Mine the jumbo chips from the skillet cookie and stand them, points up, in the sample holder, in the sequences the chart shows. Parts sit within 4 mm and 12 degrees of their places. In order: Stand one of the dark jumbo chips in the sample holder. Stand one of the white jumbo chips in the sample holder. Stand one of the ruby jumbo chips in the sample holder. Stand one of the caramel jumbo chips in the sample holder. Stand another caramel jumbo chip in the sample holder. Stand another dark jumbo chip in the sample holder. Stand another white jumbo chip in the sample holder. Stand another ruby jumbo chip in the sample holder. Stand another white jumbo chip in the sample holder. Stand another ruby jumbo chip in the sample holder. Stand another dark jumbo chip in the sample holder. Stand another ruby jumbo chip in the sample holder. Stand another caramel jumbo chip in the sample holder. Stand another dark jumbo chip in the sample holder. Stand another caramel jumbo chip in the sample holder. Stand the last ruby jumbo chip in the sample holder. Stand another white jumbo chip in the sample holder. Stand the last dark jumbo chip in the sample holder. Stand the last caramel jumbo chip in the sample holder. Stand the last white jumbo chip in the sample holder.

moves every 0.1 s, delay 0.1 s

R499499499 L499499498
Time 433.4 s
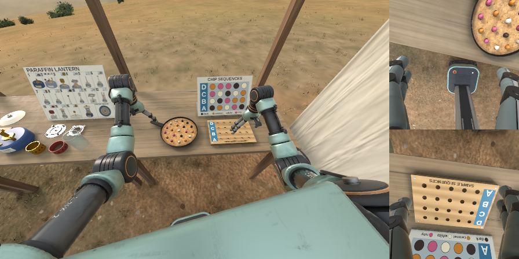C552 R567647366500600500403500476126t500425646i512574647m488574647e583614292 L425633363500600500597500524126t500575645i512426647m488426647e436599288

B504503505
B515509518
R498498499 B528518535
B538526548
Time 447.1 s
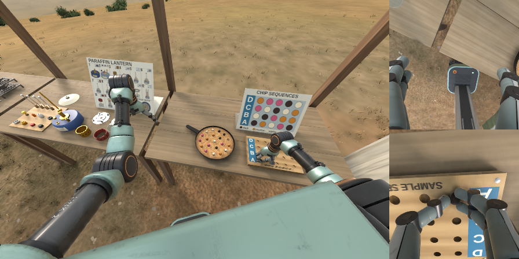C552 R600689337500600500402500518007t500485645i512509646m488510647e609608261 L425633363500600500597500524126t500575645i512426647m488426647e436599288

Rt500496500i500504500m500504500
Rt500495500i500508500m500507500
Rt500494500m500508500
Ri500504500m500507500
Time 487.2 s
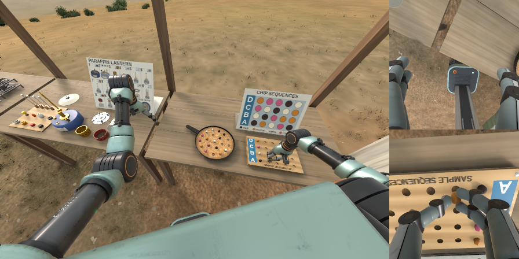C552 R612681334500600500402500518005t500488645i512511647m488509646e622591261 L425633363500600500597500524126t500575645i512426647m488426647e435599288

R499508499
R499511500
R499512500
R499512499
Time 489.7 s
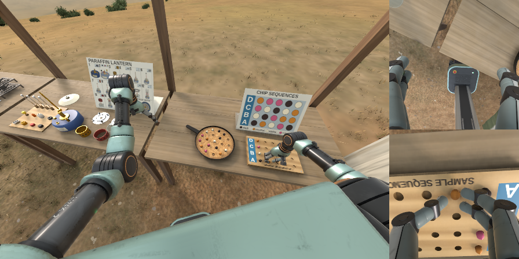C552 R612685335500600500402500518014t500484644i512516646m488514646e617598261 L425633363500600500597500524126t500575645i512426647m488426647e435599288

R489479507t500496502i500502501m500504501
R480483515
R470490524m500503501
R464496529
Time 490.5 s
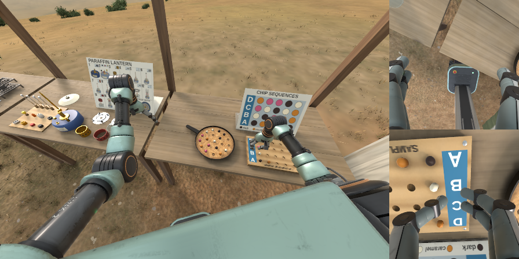C552 R590678354499600500402499518018t500482645i512517646m488517647e601612273 L425633363500600500597500524126t500575645i512426647m488426647e435599288

R460498532
R460499532
R461499532
R461500532
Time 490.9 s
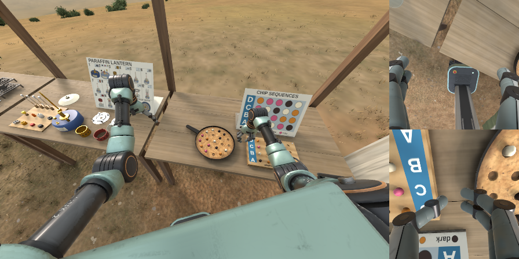C552 R573678368500600500402500518018t500482645i512517646m488517647e581618286 L425633363500600500597500524126t500575645i512426647m488426647e436599288

R459502532
R463503530
R466503527
R473503521
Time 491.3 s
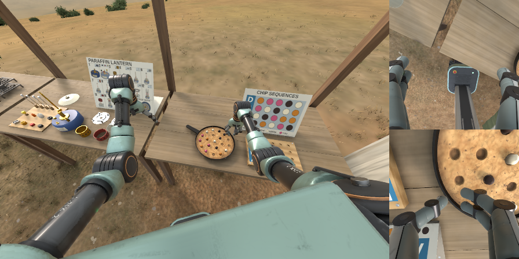C553 R557680382500600499402500518018t500482645i512517646m488517647e564614301 L425633363500600500597500524126t500575645i512426647m488426647e436599288

R482502513
R491501506
R497499500
hold
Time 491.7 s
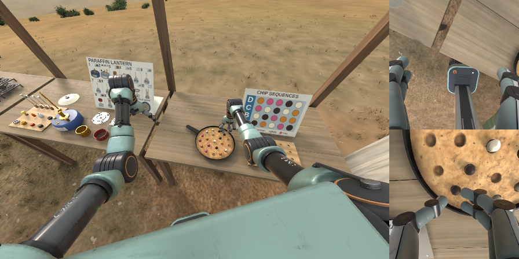C553 R550681387500600500402500518018t500482645i512517646m488517647e556608308 L425633363500600500597500524126t500575645i512426647m488426647e436599288

R500499498
hold
hold
R500503499
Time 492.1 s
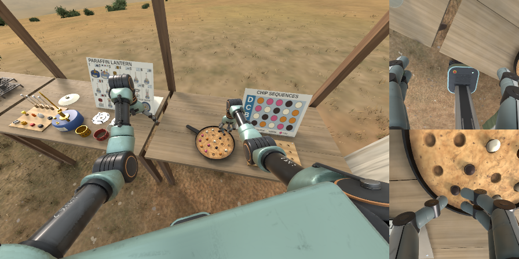C553 R550681387500600500402500518018t500482645i512517646m488517647e556608309 L425633363500600500597500524126t500575645i512426647m488426647e436599288

R500508499
R500512498
R500513498
R500511499
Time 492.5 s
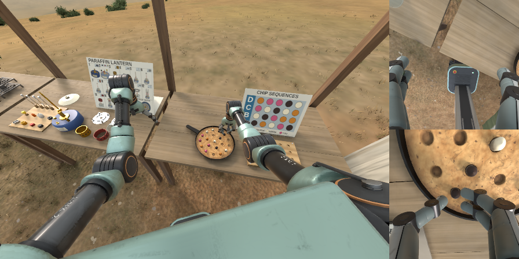C553 R550685387500600500402500518018t500482645i512517646m488517647e555606310 L425633363500600500597500524126t500575645i512426647m488426647e436599288

R499508498
R499505498
R500503498
R500501498
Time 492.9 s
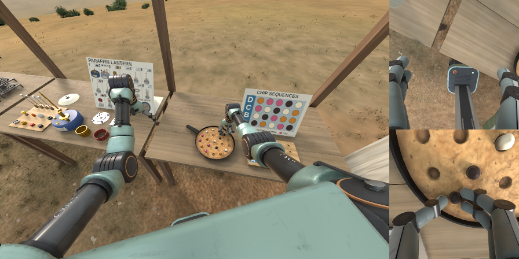C553 R550689388500600500402500518018t500482645i512517646m488517647e554604312 L425633363500600500597500524126t500575645i512426647m488426647e436599288

hold
hold
Rt500504500i500496500m500496500
Rt500505500m500495500
Rt500502500i500495500m500495500
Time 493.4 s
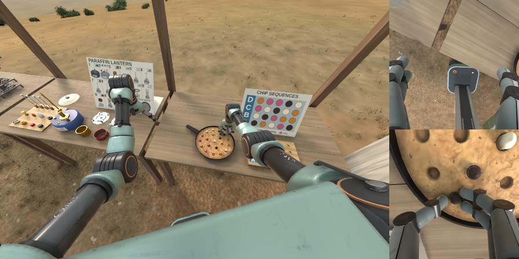C552 R550690388500600500402500518015t500483645i512516647m488516647e554604312 L425633363500600500597500524126t500575645i512426647m488426647e436599288

Rt500498500i500495500m500495500
Ri500495500m500495500
R500499498i500495500m500495500
Ri500495500m500495500
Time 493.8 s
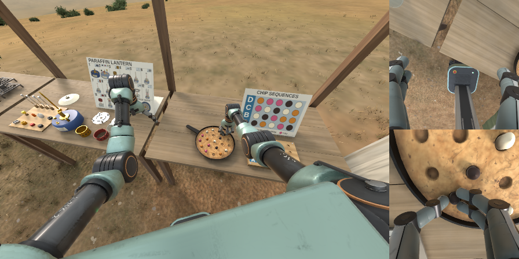C552 R550690388500600500402500518010t500483645i512510647m488510647e554604312 L425633363500600500597500524126t500575645i512426647m488426647e436599288

Ri500495500m500501500
Rt500502499i500499499m500499499
Rt500507498i500496498m500496498
Rt500510496i500495497m500493497
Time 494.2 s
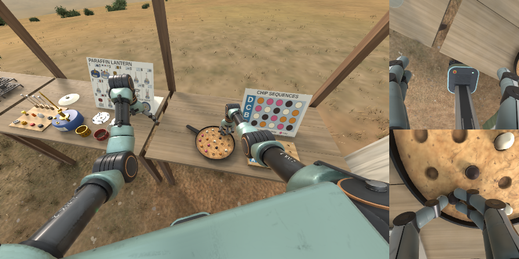C552 R550690388500600500402500518009t500483645i512508647m488509646e554603313 L425633363500600500597500524126t500575645i512426647m488426647e436599288

Ri500494497m500493497
Rt500508497i500493497m500493497
hold
hold
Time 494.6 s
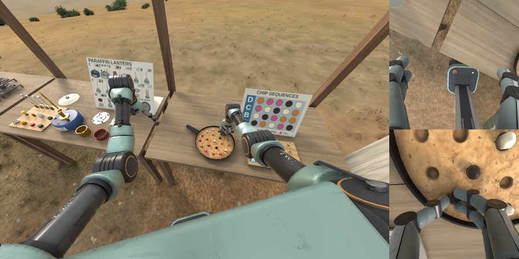C553 R550690388500600500402500518006t500485644i512508646m488508646e554603312 L425633363500600500597500524126t500575645i512426647m488426647e436599288

R500497498
R500496498
R500494498
R501493497
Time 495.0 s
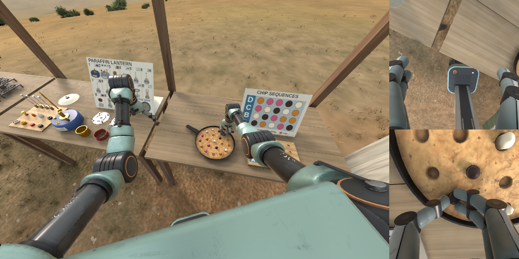C553 R550689388500600500402500518006t500485645i512508646m488507646e554604312 L425633363500600500597500524126t500575645i512426647m488426647e436599288

R501491497
R501489497
R504484496
R510480491
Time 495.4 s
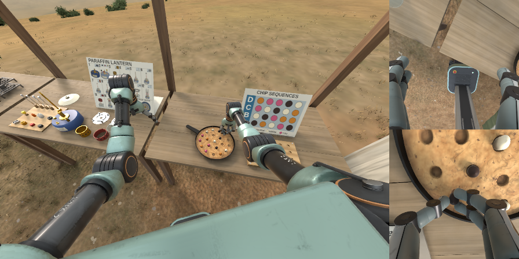C553 R551686387500600500402500518005t500485645i512508646m488507646e555606310 L425633363500600500597500524126t500575645i512426647m488426647e436599288

R521480485
R531483479
R538489474
R541494472
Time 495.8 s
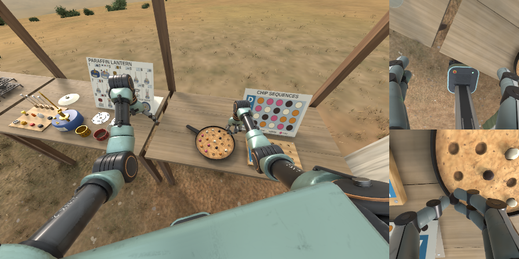C553 R561678381500600501402500518005t500485645i512508646m488507646e563613302 L425633363500600500597500524126t500575645i512426647m488426647e436599288

R542498472
R542499472
R542499472
R543499472
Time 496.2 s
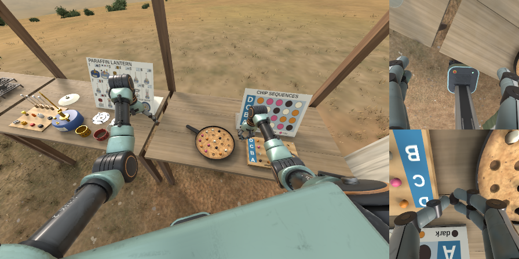C553 R579678369500600500402500518005t500485645i512508646m488507646e580616291 L425633363500600500597500524126t500575645i512426647m488426647e436599288

R541499473
R541500472
R541501472
R542502471
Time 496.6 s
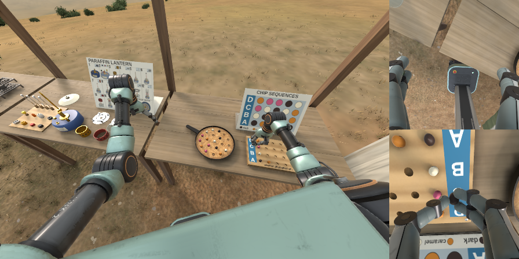C552 R596678358500600500402500518005t500485645i512508646m488507646e597612280 L425633363500600500597500524126t500575645i512426647m488426647e436599288

R539503474
R533504477
R523503484
R514502490
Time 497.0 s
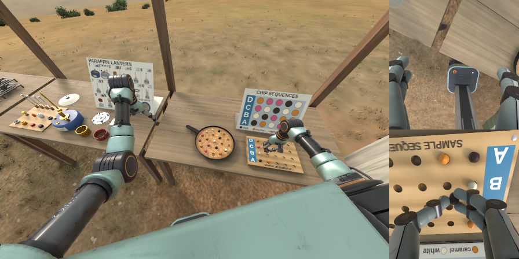C552 R612680348500600500402500518005t500485645i512508646m488507646e610604271 L425633363500600500597500524126t500575645i512426647m488426647e435599288

R505500495
hold
hold
hold
R498503499
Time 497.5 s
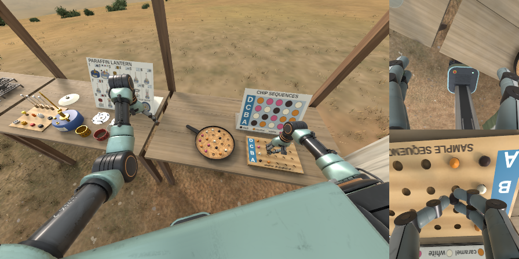C552 R615681347500600500402500518005t500485645i512508646m488507646e613601269 L425633363500600500597500524126t500575645i512426647m488426647e435599288

R498508499
R498512499
R498513499
R498511499
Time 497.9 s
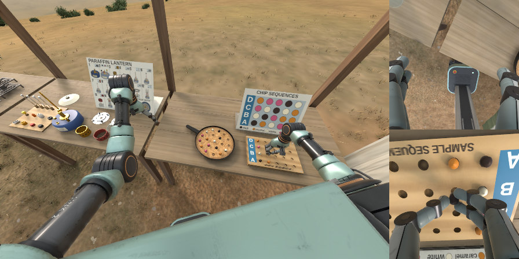C552 R614684347500600500402500518005t500485645i512508646m488507646e611604270 L425633363500600500597500524126t500575645i512426647m488426647e435599288

R499509499
R499506498
R500503498
R500501499
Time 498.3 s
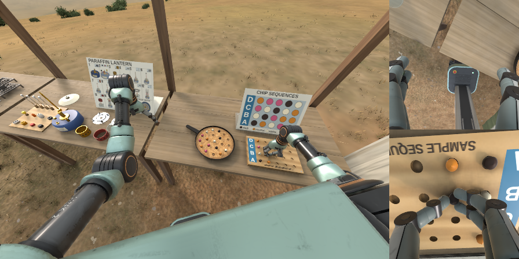C552 R614689347500600500402500518005t500485645i512508646m488507646e608607270 L425633363500600500597500524126t500575645i512426647m488426647e435599288

hold
hold
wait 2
Rt500506498i500495498m500495498
Rt500502499i500498499m500498499
